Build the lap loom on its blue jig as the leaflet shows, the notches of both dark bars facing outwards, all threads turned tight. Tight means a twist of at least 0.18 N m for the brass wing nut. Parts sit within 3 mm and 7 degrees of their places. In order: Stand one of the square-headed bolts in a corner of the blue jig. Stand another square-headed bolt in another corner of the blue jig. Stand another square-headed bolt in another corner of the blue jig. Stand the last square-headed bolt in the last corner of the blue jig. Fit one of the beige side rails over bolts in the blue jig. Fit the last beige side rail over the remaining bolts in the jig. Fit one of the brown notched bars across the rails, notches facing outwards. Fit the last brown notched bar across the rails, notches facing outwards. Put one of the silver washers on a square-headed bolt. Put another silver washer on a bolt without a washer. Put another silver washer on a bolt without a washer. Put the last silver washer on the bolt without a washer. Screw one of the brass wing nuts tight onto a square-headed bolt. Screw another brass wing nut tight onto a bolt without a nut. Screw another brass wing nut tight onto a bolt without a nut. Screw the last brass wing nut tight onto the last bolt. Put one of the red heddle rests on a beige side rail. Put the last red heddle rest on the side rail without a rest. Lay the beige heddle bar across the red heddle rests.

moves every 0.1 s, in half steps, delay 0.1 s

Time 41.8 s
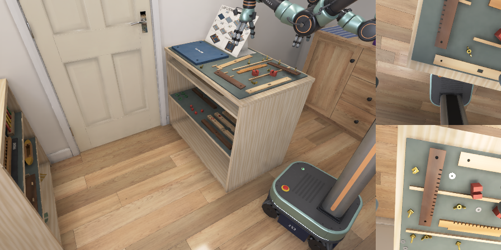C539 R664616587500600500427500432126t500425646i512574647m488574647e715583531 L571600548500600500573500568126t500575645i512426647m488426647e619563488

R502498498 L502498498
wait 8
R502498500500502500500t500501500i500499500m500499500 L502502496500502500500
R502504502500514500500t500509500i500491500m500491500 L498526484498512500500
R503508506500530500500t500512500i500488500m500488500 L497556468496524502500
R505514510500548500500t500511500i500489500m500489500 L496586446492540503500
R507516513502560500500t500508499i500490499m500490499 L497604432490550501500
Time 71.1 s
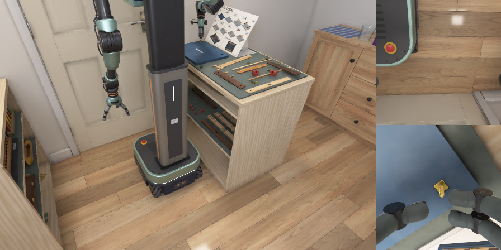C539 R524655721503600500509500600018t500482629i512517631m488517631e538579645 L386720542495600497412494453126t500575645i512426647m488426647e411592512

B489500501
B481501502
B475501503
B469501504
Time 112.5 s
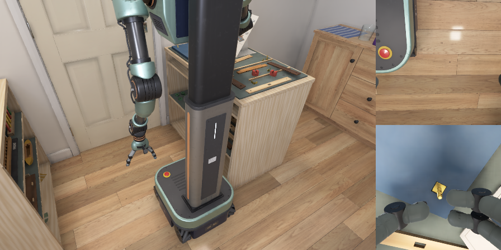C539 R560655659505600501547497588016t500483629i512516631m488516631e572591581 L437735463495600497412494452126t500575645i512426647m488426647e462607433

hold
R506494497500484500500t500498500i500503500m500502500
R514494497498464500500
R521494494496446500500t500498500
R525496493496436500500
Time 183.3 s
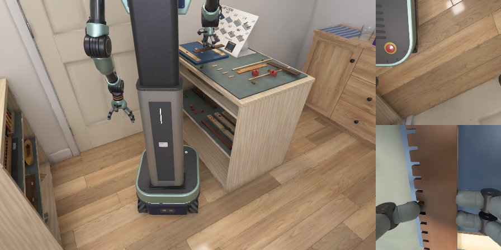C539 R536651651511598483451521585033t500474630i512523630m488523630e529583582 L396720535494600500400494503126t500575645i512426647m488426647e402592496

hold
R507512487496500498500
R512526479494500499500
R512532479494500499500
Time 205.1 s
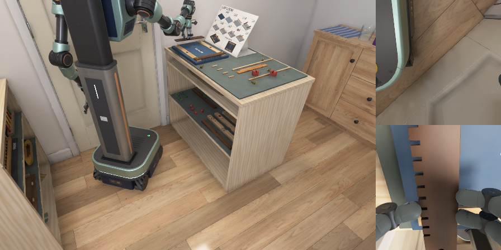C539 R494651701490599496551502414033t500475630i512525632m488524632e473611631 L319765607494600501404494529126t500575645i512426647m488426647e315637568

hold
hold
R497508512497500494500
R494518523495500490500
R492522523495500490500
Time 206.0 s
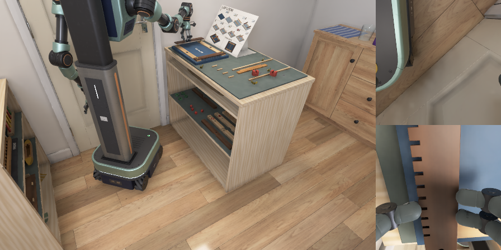C539 R493656705496600493551496414033t500475630i512525632m488524632e470607635 L319765607494600501404494529126t500575645i512426647m488426647e315637568

hold
hold
R500502498
R500506498
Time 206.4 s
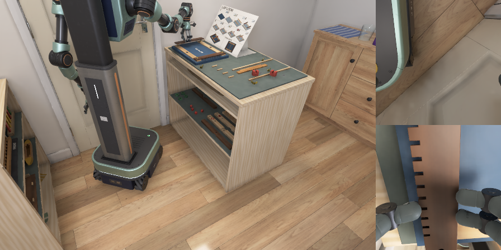C539 R493657705497600493551496414033t500475630i512525632m488524632e470607634 L319765607494600501404494529126t500575645i512426647m488426647e315637568

R500510498500502500500
R500510498
R500510498
R500510498
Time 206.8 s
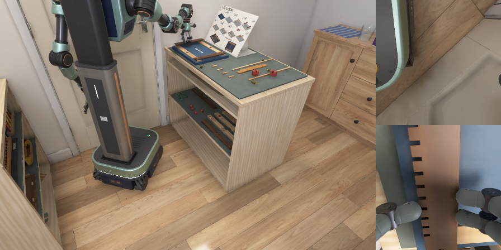C539 R494659705496600493550496413033t500475630i512525632m488524632e470607634 L319765607494600501404494529126t500575645i512426647m488426647e315637568

R500508498
R500508498
R498510498
R498510498
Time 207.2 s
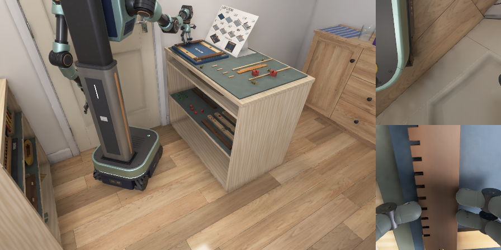C539 R494661705496600493550496413033t500475630i512525632m488524632e470608634 L319765607494600501404494529126t500575645i512426647m488426647e315637568

hold
hold
Rt500515493i500486494m500485493
Rt500505498i500495498m500495498
Rt500499500i500501500m500501500
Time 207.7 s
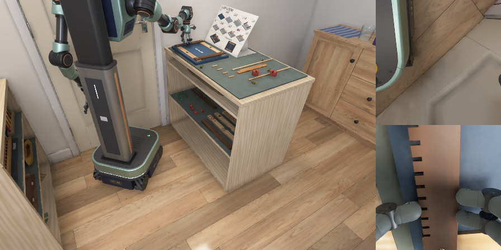C539 R493662705496600493550496413033t500475630i512525632m488525632e470608634 L319765607494600501404494529126t500575645i512426647m488426647e315637568

Rt500498500i500502500m500502500
R500500498t500496500i500504500m500504500
Rt500495500i500505500m500506500
Rt500495500i500506500
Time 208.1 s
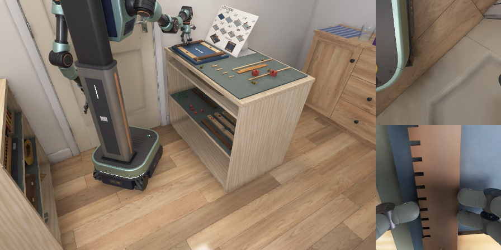C539 R493662705496600493550496413037t500472630i512527632m488527632e470608634 L319765607494600501404494529126t500575645i512426647m488426647e315637568

Ri500503499m500503499
Ri500501499
Rm500500499
hold
R500490498t500501500
R500480498
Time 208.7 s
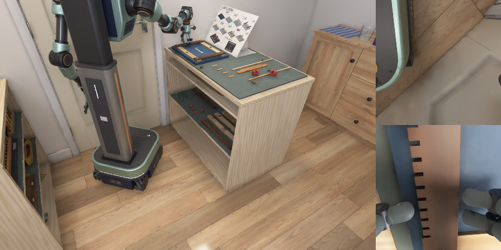C539 R493662705496600493550496413045t500468630i512530631m488530631e470608634 L319765607494600501404494529126t500575645i512426647m488426647e315637568

R500468498
R500462498
R500466498
R498474498
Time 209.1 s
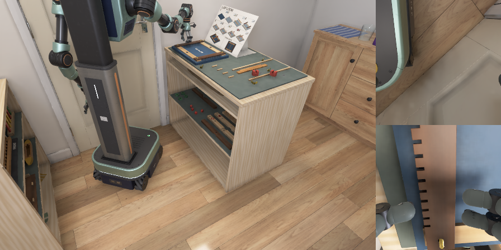C539 R494657705497600493550496413044t500469630i512530631m488530631e470607634 L319765607494600501404494529126t500575645i512426647m488426647e315637568

R498484498
hold
hold
hold
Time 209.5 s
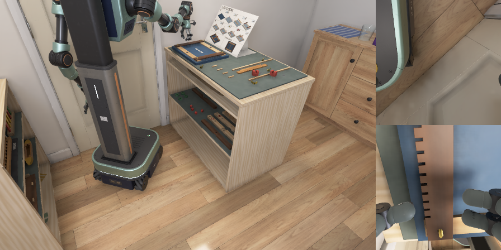C539 R493654705496600493550496413044t500469630i512530631m488530631e470607635 L319765607494600501404494529126t500575645i512426647m488426647e315637568

R522498480502506500500t500506500i500495500m500495500
R544498459502512500500
R570500436500518498500i500495500m500495500
R581500427500522498500t500503500i500495500m500495500
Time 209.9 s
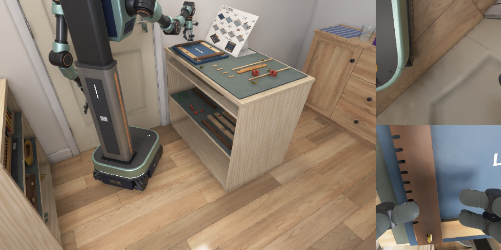C539 R499654700496600494545496411036t500474630i512527631m488526631e473610632 L319765607494600501404494529126t500575645i512426647m488426647e315637568

R586500422502524498500i500495500m500495500
R586498422502524498500t500502500
R586498420502524498500t500502500
R586498420502524498500t500500499i500498499m500498499
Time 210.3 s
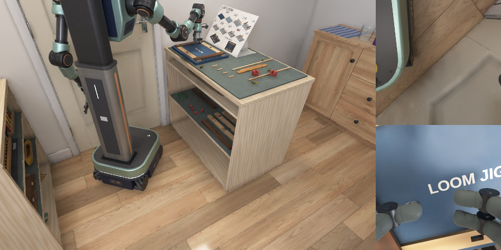C539 R517654685497600495529496404028t500476630i512522631m488521631e484616619 L319765607494600501404494529126t500575645i512426647m488426647e315637568

R586498422502524498500t500504497i500495498m500495498
R586498422500524498500t500500499i500499500m500499500
R584498425500524498500t500504499i500497499m500497499
R586498422502524498500t500500502i500502501m500503501
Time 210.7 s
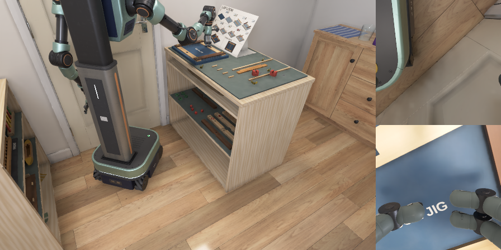C539 R535654669498600497513497401024t500478628i512519630m488519630e497616605 L319765607494600501404494529126t500575645i512426647m488426647e315637568

R584498423502522498500i500502501
R586498422502522498500
R584498425502524498500
R584498425502524498500
